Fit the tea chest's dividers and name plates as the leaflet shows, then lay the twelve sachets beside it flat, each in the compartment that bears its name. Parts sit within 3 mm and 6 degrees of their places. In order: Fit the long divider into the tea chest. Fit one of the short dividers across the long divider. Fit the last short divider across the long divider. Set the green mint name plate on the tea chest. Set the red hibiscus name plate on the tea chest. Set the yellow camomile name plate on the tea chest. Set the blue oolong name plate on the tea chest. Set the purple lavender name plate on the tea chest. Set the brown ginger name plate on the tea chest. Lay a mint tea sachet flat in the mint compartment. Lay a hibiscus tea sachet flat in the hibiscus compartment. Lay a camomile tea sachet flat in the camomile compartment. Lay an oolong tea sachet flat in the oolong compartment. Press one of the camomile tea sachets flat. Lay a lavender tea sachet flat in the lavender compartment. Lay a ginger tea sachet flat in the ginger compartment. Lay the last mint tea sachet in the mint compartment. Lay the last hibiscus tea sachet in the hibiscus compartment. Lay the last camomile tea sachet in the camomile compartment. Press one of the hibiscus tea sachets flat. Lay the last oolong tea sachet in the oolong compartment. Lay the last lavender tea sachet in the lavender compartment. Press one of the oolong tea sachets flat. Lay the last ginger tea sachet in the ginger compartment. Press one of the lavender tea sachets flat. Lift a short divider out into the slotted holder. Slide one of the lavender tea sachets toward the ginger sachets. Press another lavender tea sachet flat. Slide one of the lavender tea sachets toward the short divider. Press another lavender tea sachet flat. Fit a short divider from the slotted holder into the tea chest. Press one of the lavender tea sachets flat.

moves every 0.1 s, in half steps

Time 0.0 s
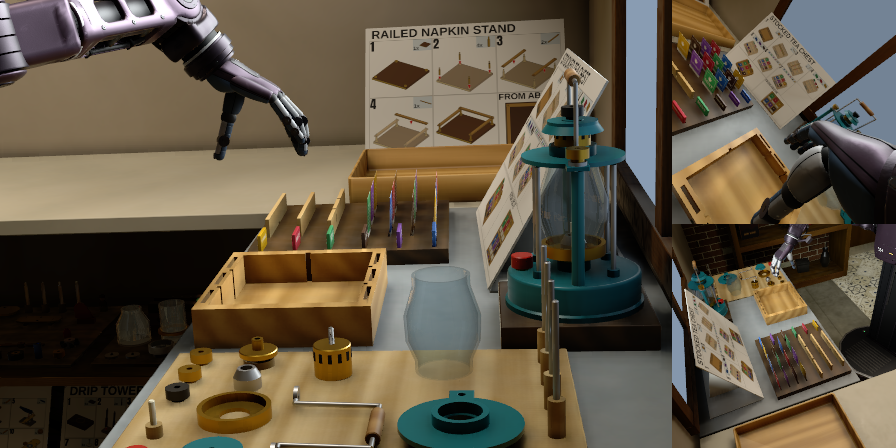C514 R476557585500600500599500513081t513490603i518589604m503590605r489590602l476588586e411517528

R498498501
B502503500
B508511499
B517522498
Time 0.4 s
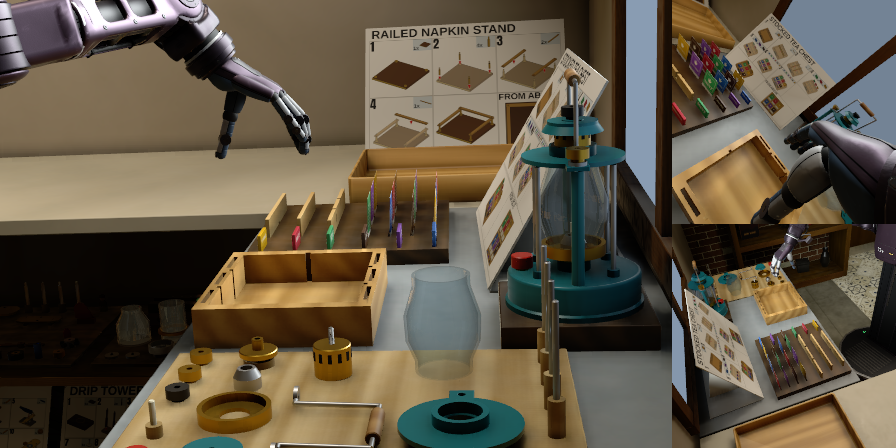C514 R477556586500600501599500513081t513490603i518589604m503590605r489590602l476588586e411517530

B526533497
B533541497
B537547496
B540551496
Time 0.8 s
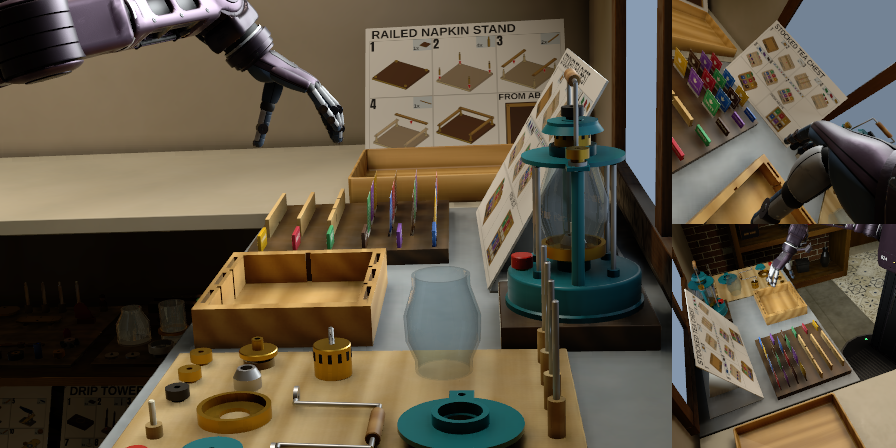C514 R488557605500600500599500512081t513490603i518589604m503590605r489590602l476588586e421516547

R498500501 B540551496
B538549496
B534544496
B528536497
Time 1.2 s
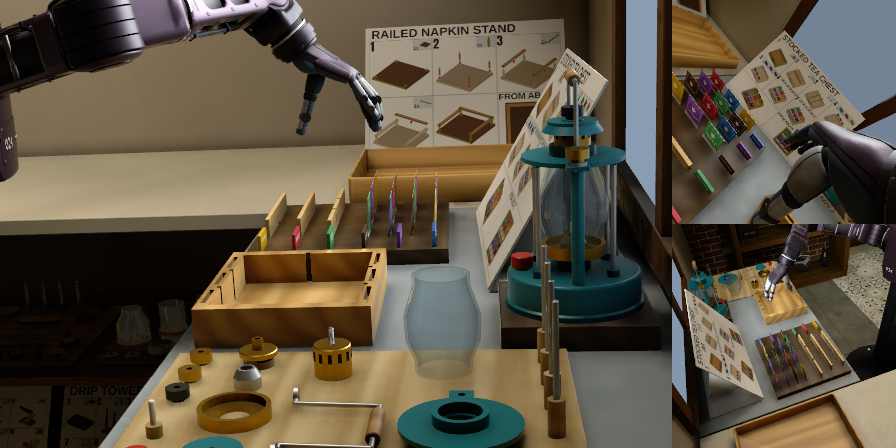C514 R501557625500600500599500511081t513490603i518589604m503590605r489590602l476588586e433517567

B521527498
B513517499
hold
hold
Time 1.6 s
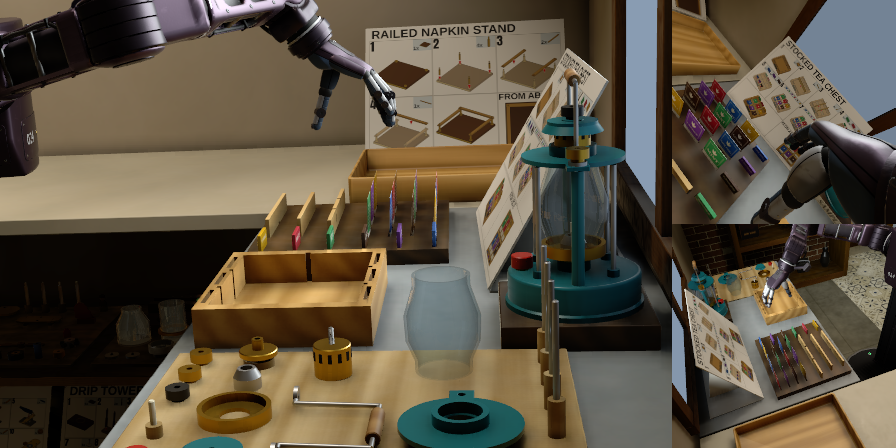C514 R505557631500600500599500511081t513490603i518589604m503590605r489590602l476588586e438516575

hold
hold
hold
hold
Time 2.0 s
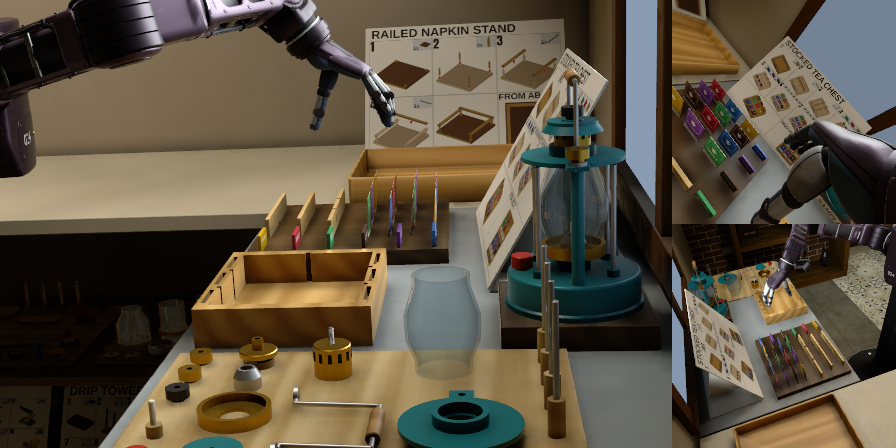C514 R505557631500600500599500511081t513490603i518589604m503590605r489590602l476588586e438517575

hold
hold
hold
Rr500497501
Ri501500500m501500500r500480500l501490505
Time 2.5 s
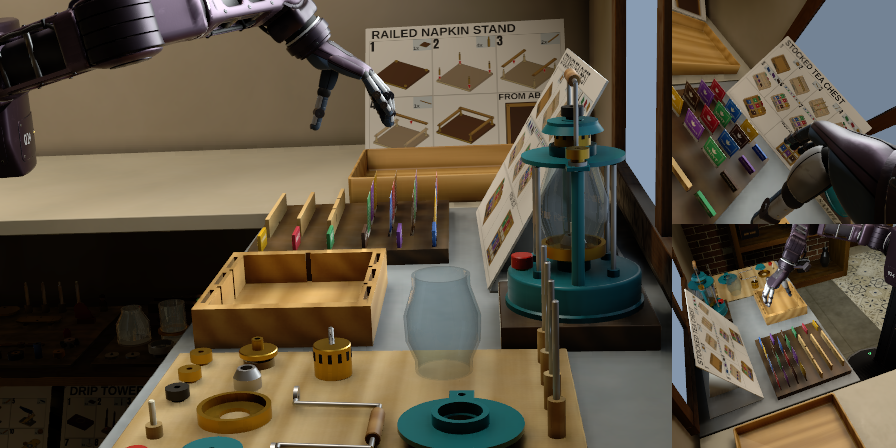C514 R505557631500600500599500511081t513490603i518589604m503590605r489590602l476588586e438517575

Ri502500500r501451484l504464503
Rm502500500r502449462l506447484
Rr502467457l505457462
Rr501490471l502481462
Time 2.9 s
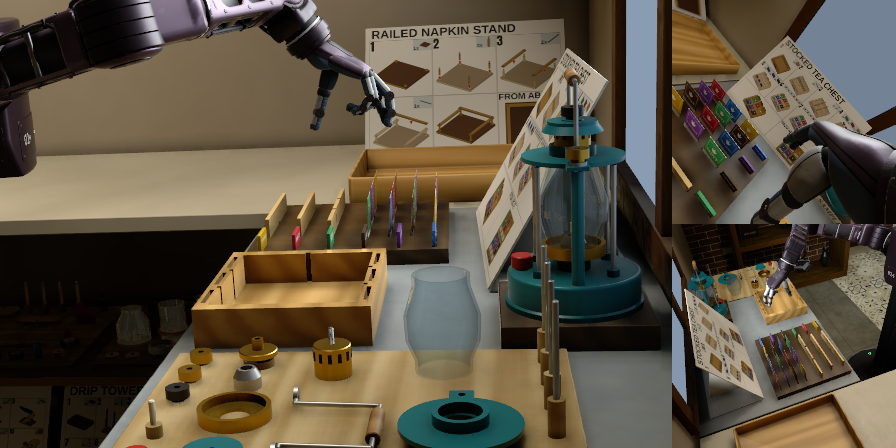C514 R505557631500600500599500511081t513490603i520589604m505590605r491534570l482535573e438517576

hold
Rl500501493
Rt500508501i500490501m500492500r500500496
Rt500512501i500485501m500488500
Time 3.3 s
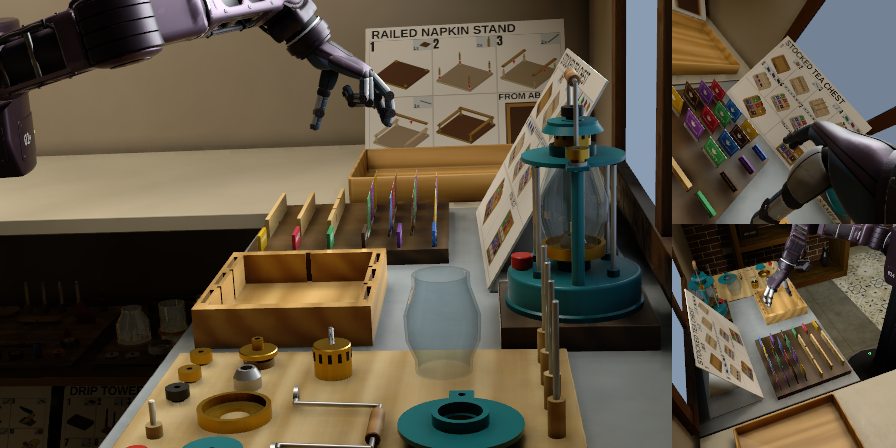C514 R505557631500600500599500511081t513491604i520587605m505588605r491533558l482533551e438517576

Rt500514501i500487501m500488500
Rt500512500i500489500m500488500
Rt500512500i500489500m500488500
Rt500513500i500490500m500488500
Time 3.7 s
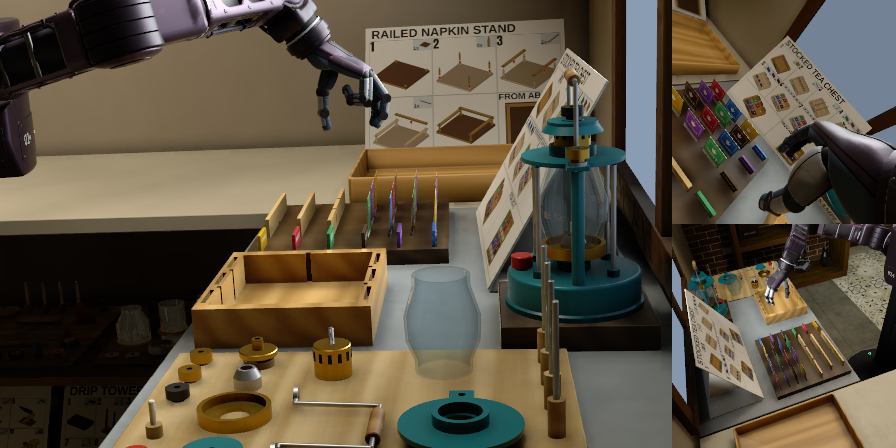C514 R505557631500600500599500511051t513507605i520569606m505572605r491533556l482533551e438517576

Rt500512500i500489500m500488500
Rt500511500i500489500m500488500
Rt500509500i500494500m500495500
Rt500503500i500495500m500495500
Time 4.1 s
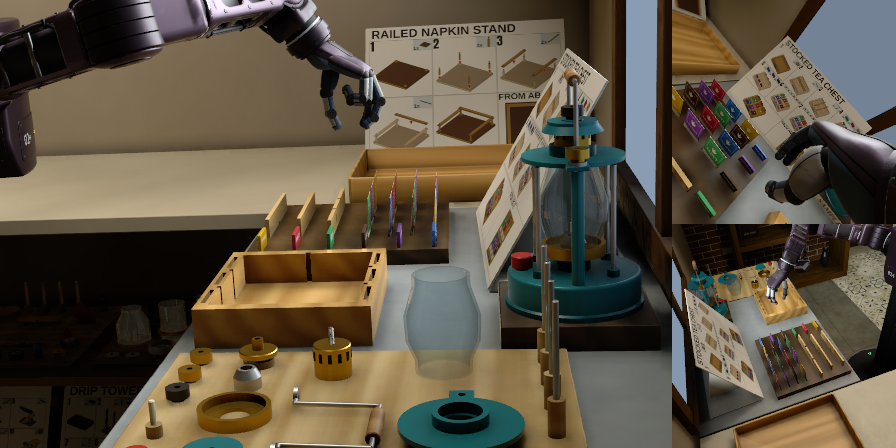C514 R505557631500600500599500511025t513521605i520557606m505558605r491533556l482533551e438517576

Rt500503500m500496500
Rt500504499i500495499m500496499l500500499
Rt500501500i500499500m500498500
Rt500501500
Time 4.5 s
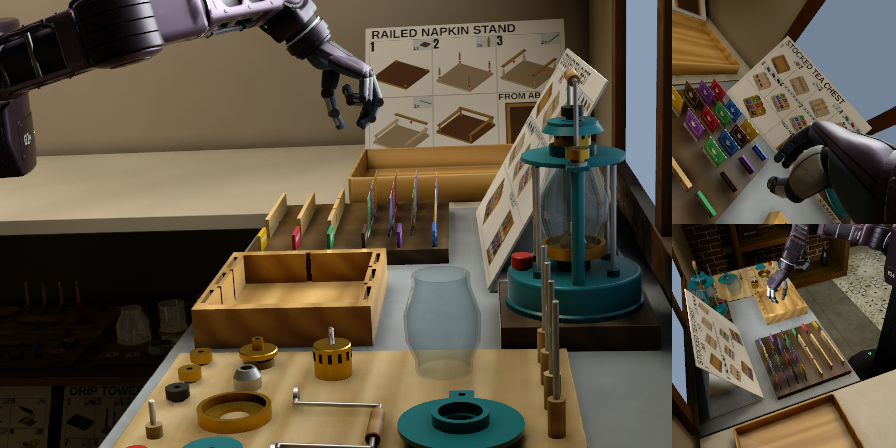C514 R505557631500600500599500511018t513524604i520553605m505555605r491533555l482533550e438517576

hold
Ri500501500
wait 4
R496496505
hold
hold
hold
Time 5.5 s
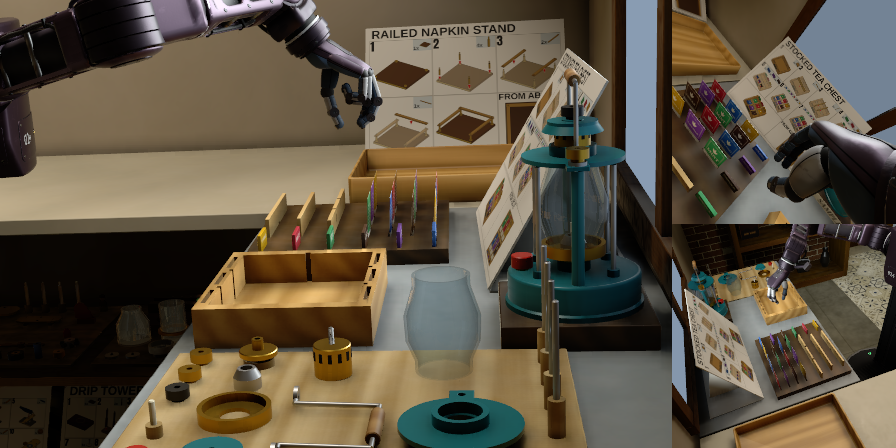C514 R504557631500600500599500511018t513524605i520555606m505555605r491533555l482533550e438516576

hold
R497500502
R495500510507502503500
R490502525516506506500
R487504542528510510500e503498505
R483506559539514516500e505498508
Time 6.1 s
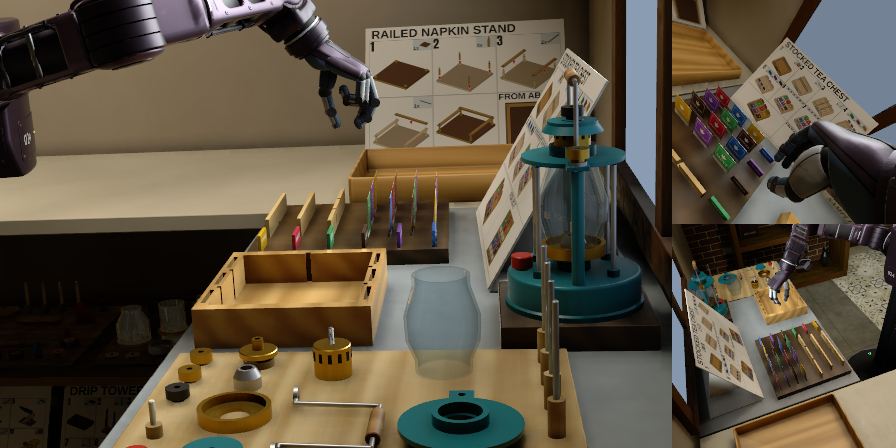C514 R503557635496599509600503508018t513524605i520555606m505555605r491533555l482533550e439517576

R478502573549518521500e504492509
R473498587559524529500e509500513
R467490597567530538500e511500517
R466482605574538548500e509496518
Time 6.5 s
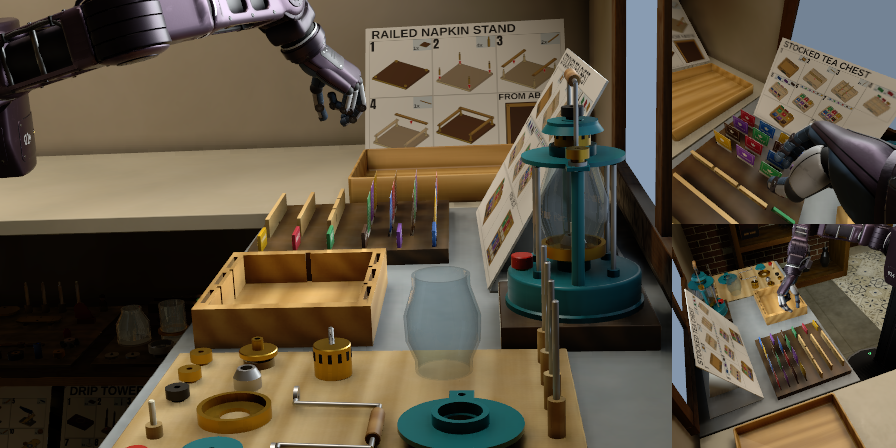C514 R498557652483588545598520497018t513524605i520555606m505555605r491533555l482533550e440516579

R466474610579544556500e510496520
R471462609584552567500e511496521
R477452608590558580500e512498523
R487444601591566594500e513500525
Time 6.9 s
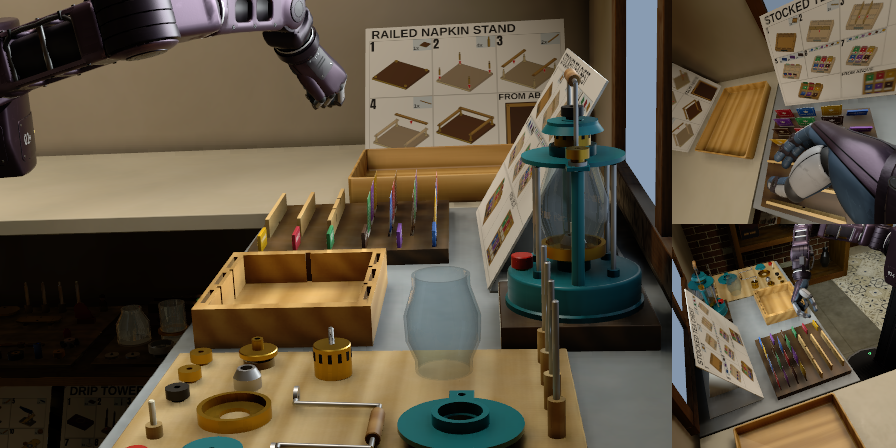C514 R492549673478541588577563490018t513524605i520555606m505555605r491533555l482533550e442515583

R500442588590570603500e513498527
R514442577589574616500e514500529
R528450563588576626500e513498532
R542462547588578633500e513498532
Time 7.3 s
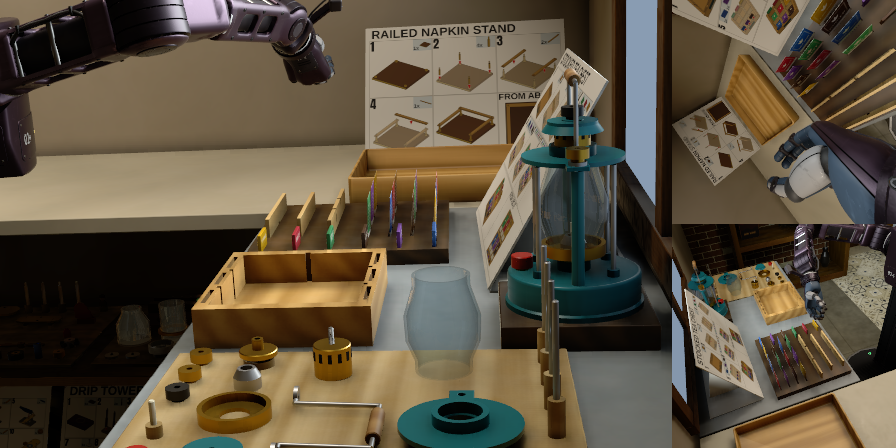C514 R496536689518481596513598517018t513524605i520555606m505555605r491533555l482533550e445514589

R551480531586580637500
R555498519587580642500
R556516509588582643500
R552536500587584642500
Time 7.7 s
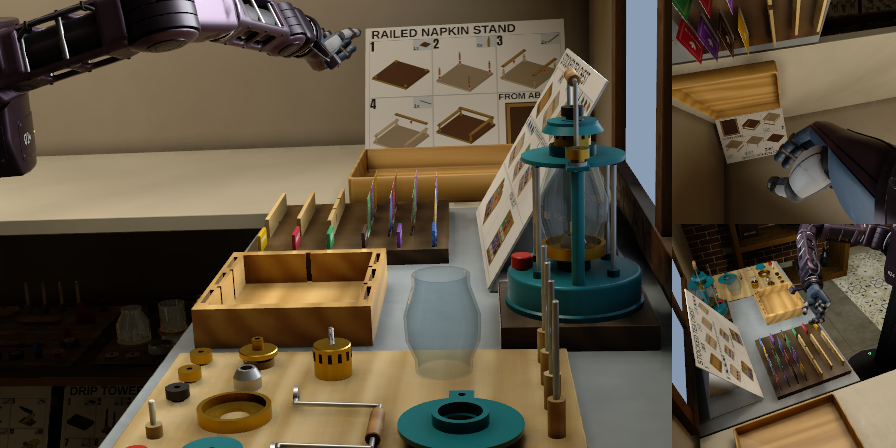C514 R509535692581484556461556573018t513524605i520555606m505555605r491533555l482533550e447514596

R542552492583588637500e509492540
R529566486581588629500e507490541
R515572483576590618500e505488542
R501576480572594608500e505492542
